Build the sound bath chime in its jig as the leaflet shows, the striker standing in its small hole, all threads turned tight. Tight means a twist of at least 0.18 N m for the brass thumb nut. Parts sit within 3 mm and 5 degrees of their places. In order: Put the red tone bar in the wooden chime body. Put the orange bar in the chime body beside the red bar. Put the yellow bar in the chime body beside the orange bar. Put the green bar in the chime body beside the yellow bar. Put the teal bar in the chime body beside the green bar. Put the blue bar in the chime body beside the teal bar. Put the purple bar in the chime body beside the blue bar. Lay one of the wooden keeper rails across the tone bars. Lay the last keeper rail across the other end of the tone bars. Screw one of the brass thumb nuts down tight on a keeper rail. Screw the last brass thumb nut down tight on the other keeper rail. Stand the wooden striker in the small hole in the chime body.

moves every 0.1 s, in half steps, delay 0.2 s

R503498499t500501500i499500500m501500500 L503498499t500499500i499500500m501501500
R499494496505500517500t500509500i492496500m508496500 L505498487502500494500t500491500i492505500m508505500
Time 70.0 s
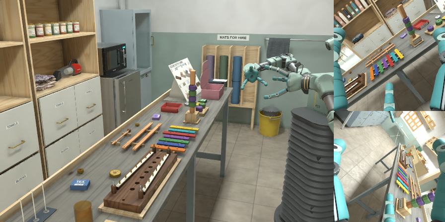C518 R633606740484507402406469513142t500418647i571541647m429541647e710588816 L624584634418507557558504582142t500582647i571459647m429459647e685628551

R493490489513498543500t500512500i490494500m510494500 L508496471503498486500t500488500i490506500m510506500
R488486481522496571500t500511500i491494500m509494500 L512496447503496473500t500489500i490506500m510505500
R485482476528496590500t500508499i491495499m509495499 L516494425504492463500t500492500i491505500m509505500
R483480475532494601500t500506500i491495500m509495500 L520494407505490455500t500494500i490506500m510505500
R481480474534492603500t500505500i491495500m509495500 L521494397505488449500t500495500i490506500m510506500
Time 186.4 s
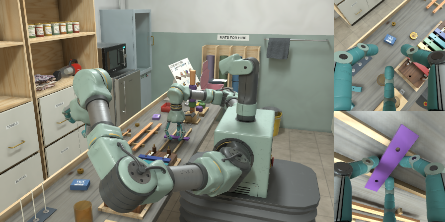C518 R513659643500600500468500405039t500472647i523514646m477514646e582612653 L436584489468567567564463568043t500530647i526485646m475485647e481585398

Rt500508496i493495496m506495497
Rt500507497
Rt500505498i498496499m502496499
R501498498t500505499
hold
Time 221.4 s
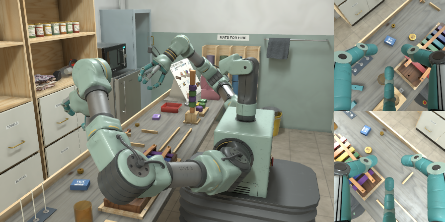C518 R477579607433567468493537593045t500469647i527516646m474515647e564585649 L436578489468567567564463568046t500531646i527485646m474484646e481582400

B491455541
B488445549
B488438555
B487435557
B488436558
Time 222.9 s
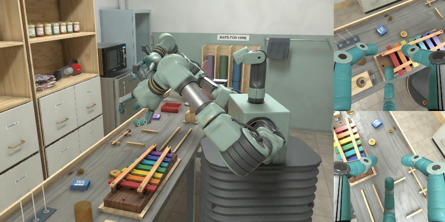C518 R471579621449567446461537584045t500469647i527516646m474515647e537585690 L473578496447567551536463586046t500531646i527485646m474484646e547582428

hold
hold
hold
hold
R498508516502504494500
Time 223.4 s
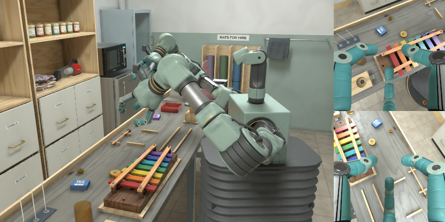C518 R471579621449567446461537584045t500469647i527516646m474515647e538585690 L473578496447567551536463586046t500531646i527485646m474484646e546581428

R497522537502508488500
R491540567503512480500
R488556589503516473500
R482568606507520468500
R481572614508524467500
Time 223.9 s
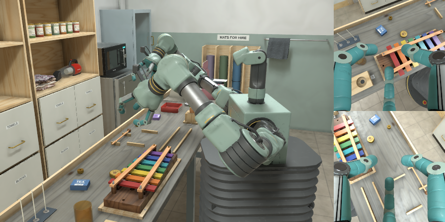C518 R470582625450570449466538586046t500469647i527516646m474515647e539586691 L473578496447567551536463586046t500531646i527485646m474484646e546582428

R480574616508526465500
R482574617510526465500
R482576617510528465500
R482576617511528468500
R482576617513528469500
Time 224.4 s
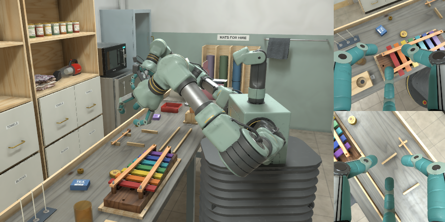C518 R466597647461582459488540591046t500469647i527516646m474515647e542589694 L473578496447567551536463586046t500531646i527485646m474484646e546582428

R480576616513528469500
R480576616515530469500
R480576616514530471500
R480576616516532472500
R481576614518532474500
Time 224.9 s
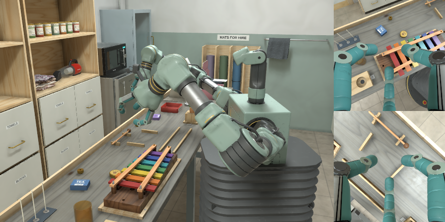C518 R462613671474592472515532593046t500469647i527516646m474515647e541589693 L473578496447567551536463586046t500531646i527485646m474484646e546582428

R484578607518530474500
R486578593519528477500
R490580571517526481500
R491580550517524483500
R496582530514522484500
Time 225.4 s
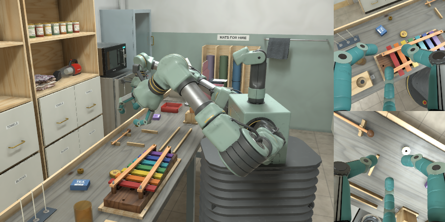C518 R458629694488598486539518590046t500469647i527516646m474515647e532590688 L473578496447567551536463586046t500531646i527485646m474484646e546582428

R497580516514520486500
R500570506512518489500
R501558503511514493500
R503534499
R503516499503504497500
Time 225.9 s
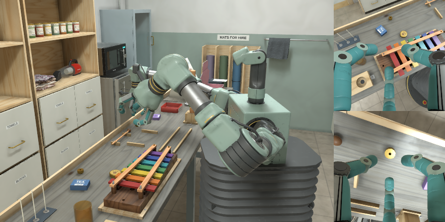C518 R457646702498600497554503584046t500469647i527516646m474515647e526595685 L473578496447567551536463586046t500531646i527485646m474484646e546582428

hold
hold
R503498499
hold
hold
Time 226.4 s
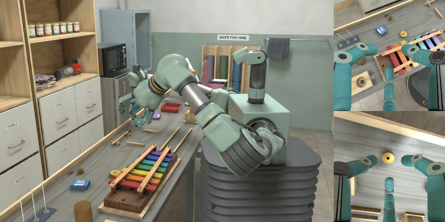C518 R457651702500600500557500582046t500469647i527516646m474515647e525598684 L473578496447567551536463586046t500531646i527485646m474484646e546582428

R505512498
R506528496499500502500
R506540494
R505540493
R506536496
R503530497
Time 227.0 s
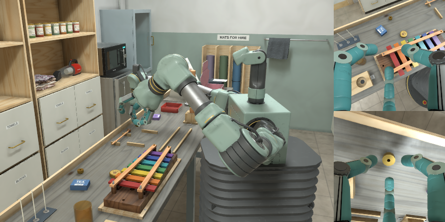C518 R457654701500600500557500582046t500469647i527516646m474515647e526600685 L473578496447567551536463586046t500531646i527485646m474484646e546582428

R503524499
R503520499
hold
hold
hold
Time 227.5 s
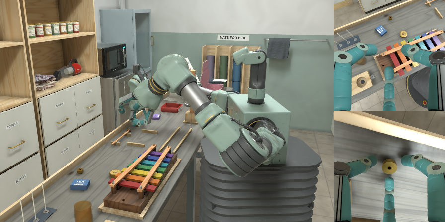C518 R458661701500600500557500582046t500469647i527516646m474515647e527603686 L473578496447567551536463586046t500531646i527485646m474484646e546582428

Rt500504500i497498500m504498500
Rt500512500i490494500m510494500
Rt500512500m510494500
Rt500511500i490494500m509495500
Rt500503499i496497498m505497498
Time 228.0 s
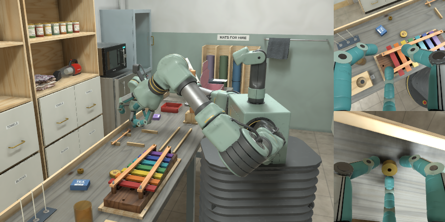C518 R458662701500600500557500582033t500476647i522513647m479512647e527604687 L473578496447567551536463586046t500531646i527485646m474484646e546582428

Rt500507496i491495495m509495495
Rt500511494i485491491m515492491
Rt500512494m515492492
Rm514492493
Ri485492492
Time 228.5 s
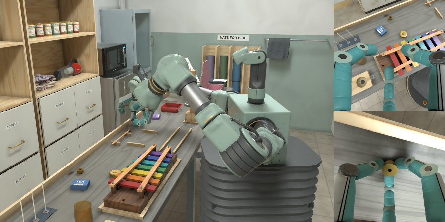C518 R458662701500600500557500582021t500482646i517510646m485509645e527604687 L473578496447567551536463586046t500531646i527485646m474484646e546582428

Rm513493493
hold
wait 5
R503476499 L503514499
R503458499 L503530499
R503438497499498502500 L501550498
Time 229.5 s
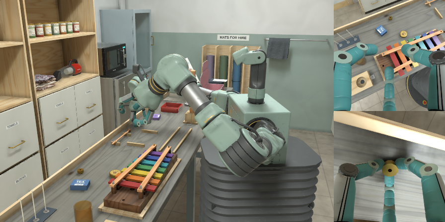C518 R458662701500600500557500582020t500482645i517510646m485508645e527604687 L473578496447567551536463586046t500531646i527485646m474484646e546582428

R504426495497496503500 L501560496
R504404495493488508500 L499556496
R505386498489482513500 L501544496
R506368496486478516500 L503526499
R508358496484476520500
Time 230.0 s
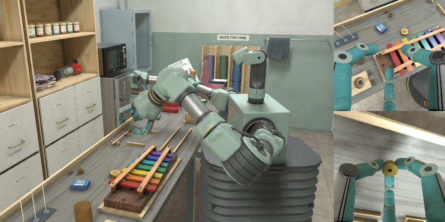C518 R458651701498600498555502584020t500482645i517510646m485508645e528598686 L473587496447567551536463586046t500531646i527485646m474484646e548587426

R506352494484474520500
R506352494484472522500
R506352489486472523500
R509356482485472524500
R513370456487472525500
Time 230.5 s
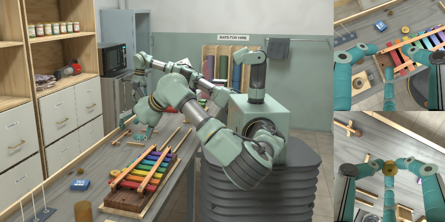C518 R458627700488599488541516590020t500482645i517510646m485508645e530585685 L473591496447567551536463586046t500531646i527485646m474484646e549589425

R518388426486470527500 L503498499
R524416396488470528500i485491492
R526438378488472528500
R528452366488474528500
R530456362488476528500
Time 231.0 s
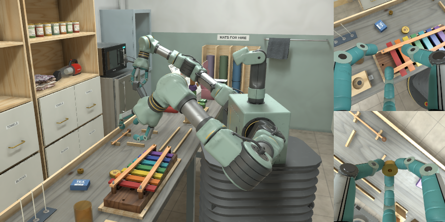C518 R459599690474593474516531594020t500482645i517510646m485508645e535576685 L473591496447567551536463586046t500531646i527485646m474484646e549589425

R528458359490476528500
R528458359490476528500
R528458361490478528500
R528458361490478528500
R529460364492478529500
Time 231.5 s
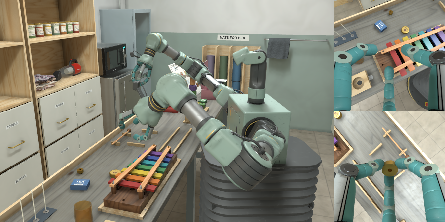C518 R464591666463585463495538593020t500482645i517509646m485508645e543582692 L473591496447567551536463586046t500531646i527485646m474484646e549589425

R529460364494478530500
R527462370494480530500
R524464379493482527500
R519472403495486521500
R515478429496488518500
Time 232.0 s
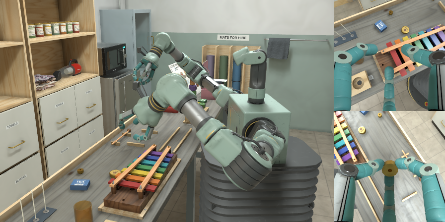C518 R469582635452574452472538588020t500482645i517509646m485508645e542585692 L473591496447567551536463586046t500531646i527485646m474484646e549589425

R510486459
hold
hold
hold
hold
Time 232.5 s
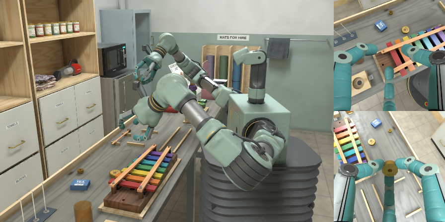C518 R471578621448567447461537584020t500482645i517509646m485508645e539585691 L473591496447567551536463586046t500531646i527485646m474484646e549589425

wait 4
R502498501 B500501497
B500502490
B500505480
B499508468
B499511457
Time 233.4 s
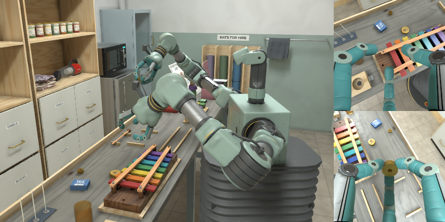C518 R472578622448567447462537585020t500482645i517509646m485508645e540585691 L472591497447567552537463585046t500531646i527485646m474484646e547589425

B499513447
B500515439
B500517431
B500519425
B499520420
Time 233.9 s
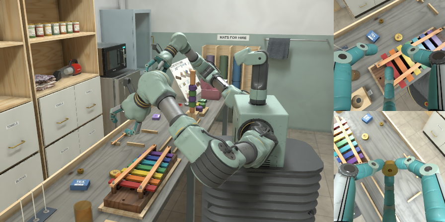C518 R483578635440567456475537590020t500482645i517509646m485508645e561585692 L464591511456567560550463579046t500531646i527485646m474484646e527589429

B499520417
B499521415
R504498499 B500521415
Rt501510495i485490491m513494493 B500521417
B500520420
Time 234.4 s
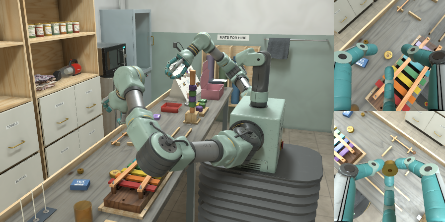C518 R505578651431567472499537593020t500482645i517509646m485508645e599585686 L456591536472567569568463564046t500531646i527485646m474484646e493589443

B499519424
B500517430
B500515437
B500513446
B499511455
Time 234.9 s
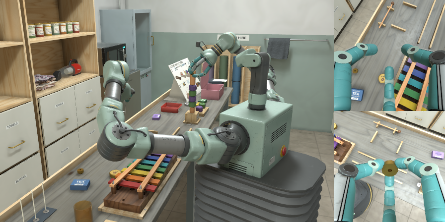C518 R536579663426567495527537589020t500482645i517509645m486509645e633585670 L454591569494567574584463540046t500531646i527485646m474484646e464589466

B499509466
B499506477
B500503489
Rt501511496m512493494
hold
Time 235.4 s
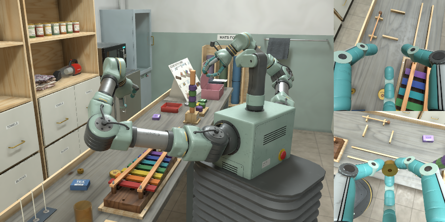C518 R552579666426567505539537584020t500482645i517509645m486509645e649585658 L457591583505567574589463528046t500531646i527485646m474484646e451589481

Rt501511495i484492491
hold
hold
L490508492494486487500
L476520485488472473500
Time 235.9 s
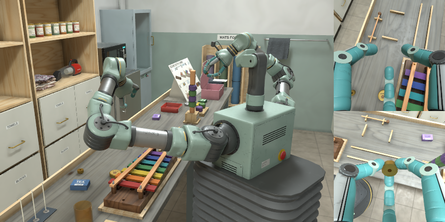C518 R553579666426567506540537584020t500482646i516509645m485508646e650585658 L457591585506567574589463527046t500531646i527485646m474484646e451589481

L459534479480452455500
L448542473476440443500
L443546469473430438500
L442550467471426437500
L440550466470422441500
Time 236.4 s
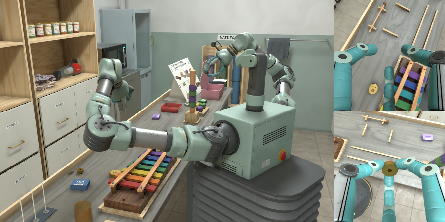C518 R553579666426567506540537584020t500482646i516510645m485508646e650585658 L452596582505572569573450547046t500531646i527485646m474484646e451589481

L439552468471420443500
L441550469471418445500
L441552469471416450500
L441550469472414452500
L439550468471414456500
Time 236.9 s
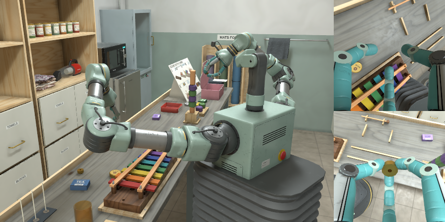C518 R553579666426567506540537584020t500482646i516510645m485508646e650585658 L440607575504583556513444582046t500531646i527485646m474484646e450591482

Rt501510495i485490491 L439550468472412458500
L439550468472410460500
L441550469472408465500
L441552469473406467500
L443552469474406472500e493498532
